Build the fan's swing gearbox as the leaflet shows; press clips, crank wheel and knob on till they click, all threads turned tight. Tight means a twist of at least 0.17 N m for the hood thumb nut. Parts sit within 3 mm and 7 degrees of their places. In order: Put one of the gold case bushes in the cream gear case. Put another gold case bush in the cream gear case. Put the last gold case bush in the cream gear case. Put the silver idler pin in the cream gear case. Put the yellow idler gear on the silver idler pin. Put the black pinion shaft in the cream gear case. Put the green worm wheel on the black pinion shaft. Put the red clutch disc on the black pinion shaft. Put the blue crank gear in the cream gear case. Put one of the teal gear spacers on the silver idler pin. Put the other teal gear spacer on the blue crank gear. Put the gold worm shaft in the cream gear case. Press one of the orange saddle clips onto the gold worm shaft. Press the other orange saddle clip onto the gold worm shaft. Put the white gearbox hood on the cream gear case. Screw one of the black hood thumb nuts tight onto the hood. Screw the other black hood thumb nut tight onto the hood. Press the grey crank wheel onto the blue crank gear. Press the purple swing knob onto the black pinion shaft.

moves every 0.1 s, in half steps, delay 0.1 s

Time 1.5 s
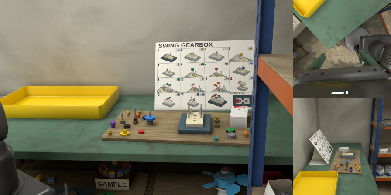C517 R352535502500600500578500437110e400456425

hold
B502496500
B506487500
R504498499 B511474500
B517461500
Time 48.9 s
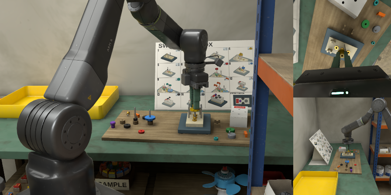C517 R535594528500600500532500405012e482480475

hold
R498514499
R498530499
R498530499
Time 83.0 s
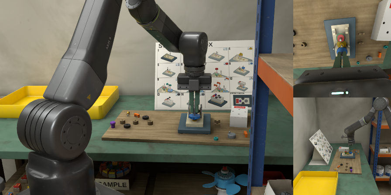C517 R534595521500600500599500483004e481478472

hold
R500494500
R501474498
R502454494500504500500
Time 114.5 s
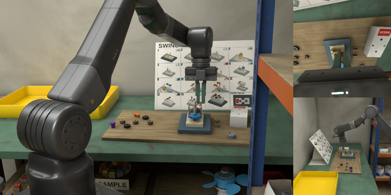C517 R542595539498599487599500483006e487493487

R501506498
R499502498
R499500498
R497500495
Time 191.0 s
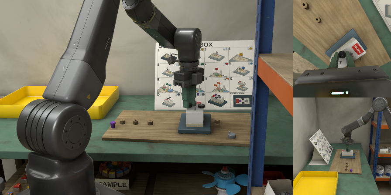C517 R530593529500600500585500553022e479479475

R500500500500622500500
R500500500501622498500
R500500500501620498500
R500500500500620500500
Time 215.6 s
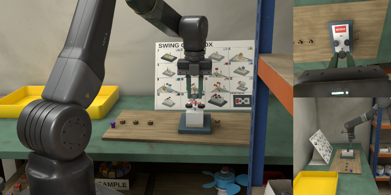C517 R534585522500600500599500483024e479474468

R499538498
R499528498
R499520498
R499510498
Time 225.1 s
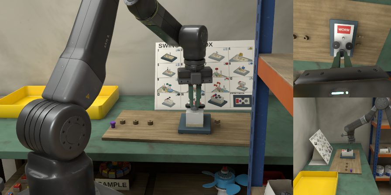C517 R534590522501600501600499499010e480476470

R499540498
hold
hold
R499526498
R499516498
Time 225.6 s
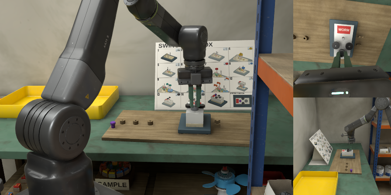C517 R534590522501600501600499499010e480476470

R498508499
R498504499
R498502499
hold
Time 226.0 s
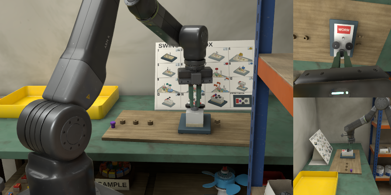C517 R534590522500600500600500499010e480476470

hold
R499498498
R499494498500500500520
hold
hold
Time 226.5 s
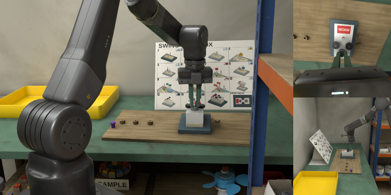C517 R534590522500600500600500499010e480476470

R498498499
hold
hold
R499500498
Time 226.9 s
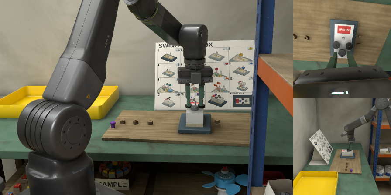C517 R534590522500600500600500499030e480476470

R499508498
R499516498
R500516500
R500510500
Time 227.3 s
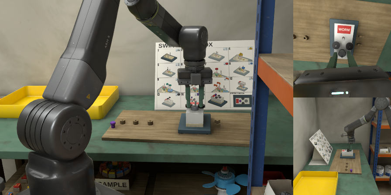C517 R534592522500600500600500499030e480477471

hold
hold
R499498498500500500469
hold
hold
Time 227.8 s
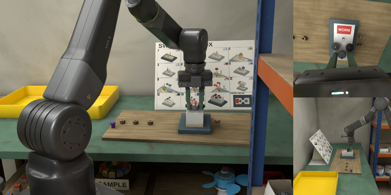C517 R534593522500600500600500499030e481477471

hold
hold
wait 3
R499490498
R499480498
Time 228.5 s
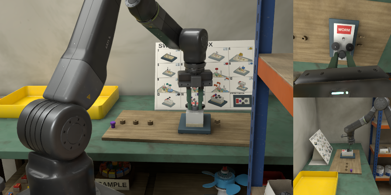C517 R534593522500600500600500499024e480477471

R498482499
hold
hold
R498504499
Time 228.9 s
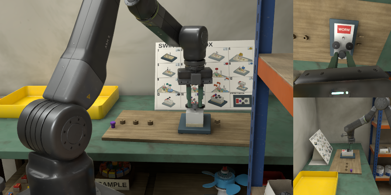C517 R534591522500600500600500499024e480476470

R500512500502500501510
R499512498500500500507
R499506498500500500500
hold
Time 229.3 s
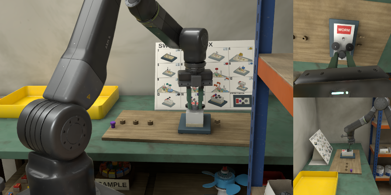C517 R534593522500600500600500499028e481477471

R499494498
R496472499
R489450501
R463452503500502500500
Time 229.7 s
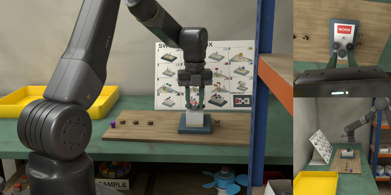C517 R533589522500600500600500499031e479475469

R436468505
R412494508500504500500
R398516513500504500500
R393528513500504500500
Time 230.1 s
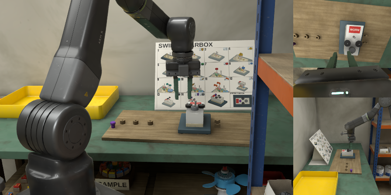C517 R518584524500600500600500497031e469471467

R391530513500504500500
R391530513500504500500
R391530513502504501500
R392530511501504502500
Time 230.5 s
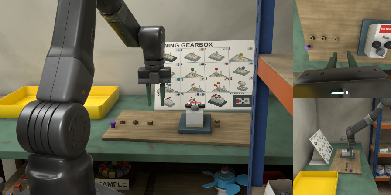C517 R495591527501600500600499494031e459470469

R394528511499504502500
R398528511500504500500
R405526510502504501500
R422520508501504502500
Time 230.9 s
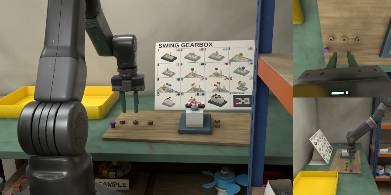C517 R473598530501600500600499491031e449471472

R442516505
R464514501
R483512501500502500500
R494506498
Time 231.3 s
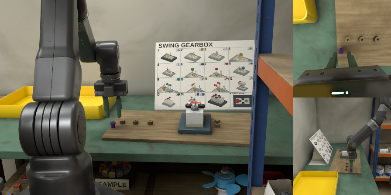C517 R461602531500600500599500489031e445472474

hold
hold
hold
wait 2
R502500499
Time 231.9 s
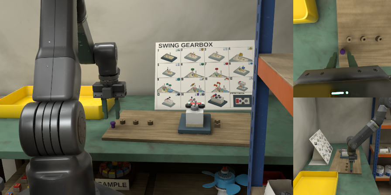C517 R461602531500600500599500488031e445472474

hold
hold
hold
R501514496
R503528497
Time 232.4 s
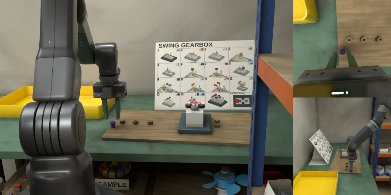C517 R461603531500600500599500488031e445473475

R503528497
R501518498
R499508498
R501502498
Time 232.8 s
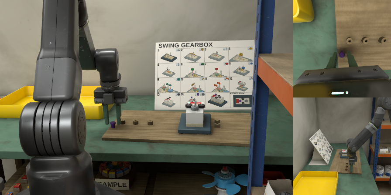C517 R462608531500600500599500488031e445475479

hold
R501498498500498500468
hold
hold
hold
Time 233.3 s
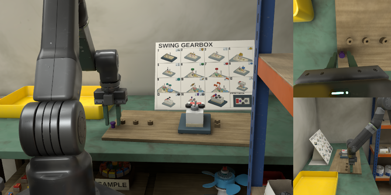C517 R462608531500600500599500489019e445475479

hold
hold
R509476497
R523454499
R554452500502502501500
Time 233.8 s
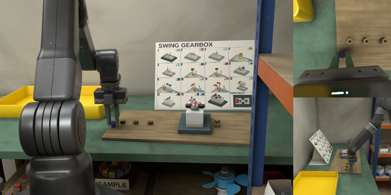C517 R463605531500600500599500489018e446473476

R584460501
R600464501500502500500
R604466503498504499500
R606466503
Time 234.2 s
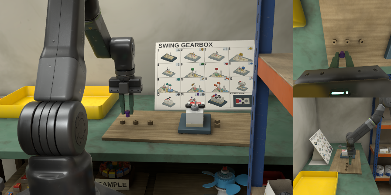C517 R481596532500600500599500488018e456471473

R606466503500502500500
R606464503
R604464503501502498500
R604466503
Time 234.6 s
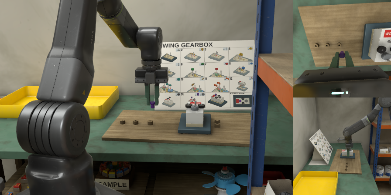C517 R504589533499600500599501486018e466473472

R604466503501504498500
R599466503
R591470503500502500500
R575480502
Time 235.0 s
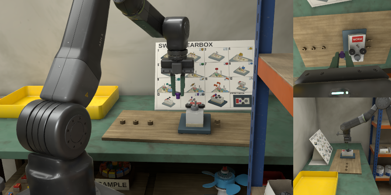C517 R526582534500600500599500484018e476476473

R556494501
R532510499
R511520499
R500514500501502498500
